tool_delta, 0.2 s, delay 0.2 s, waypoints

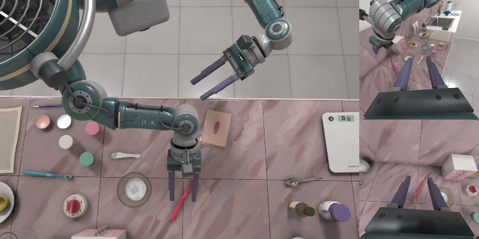R -3 753 -29, -3 67 -74, -100 0 4, 46. L 43 682 246, -80 39 -45, -49 0 87, 38. Camera 1012, -2 97 23, 100 2 0

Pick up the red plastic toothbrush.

R469500528500499502500 L462500516501499499500
